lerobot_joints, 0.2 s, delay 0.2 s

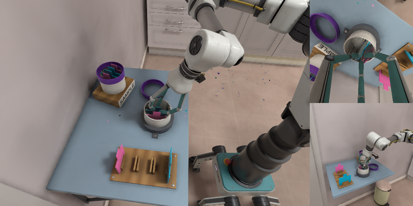R joints 99 37 -97 136 67 -92 16, 525 -60 99, 40 -5 -92, 12 99 -1, 19, tips 0 -16 200, 14 8 200, -14 8 200. Torso joints 306. Base. Camera 541 329 623, -1 -62 -79, -100 0 1
{"j1.pos": 98.5, "j2.pos": 36.9, "j3.pos": -96.8, "j4.pos": 135.8, "j5.pos": 66.7, "j6.pos": -91.7, "j7.pos": 16.2, "grip.pos": 11, "thumb_x.pos": 0.0, "thumb_y.pos": -16.0, "thumb_z.pos": 199.9, "index_x.pos": 13.6, "index_y.pos": 8.1, "index_z.pos": 199.8, "middle_x.pos": -14.0, "middle_y.pos": 7.6, "middle_z.pos": 199.6, "t1.pos": 306.1, "forward.pos": 0.0, "left.pos": 0.0, "turn_left.pos": 0.0}

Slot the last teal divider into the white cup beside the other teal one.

{"j1.pos": 101.9, "j2.pos": 38.3, "j3.pos": -91.1, "j4.pos": 136.6, "j5.pos": 73.4, "j6.pos": -85.3, "j7.pos": -7.2, "grip.pos": 11, "thumb_x.pos": 0.0, "thumb_y.pos": -16.5, "thumb_z.pos": 199.9, "index_x.pos": 14.3, "index_y.pos": 8.5, "index_z.pos": 199.8, "middle_x.pos": -14.1, "middle_y.pos": 7.7, "middle_z.pos": 199.6, "t1.pos": 306.1, "forward.pos": 0.1, "left.pos": 0.0, "turn_left.pos": 0.0}
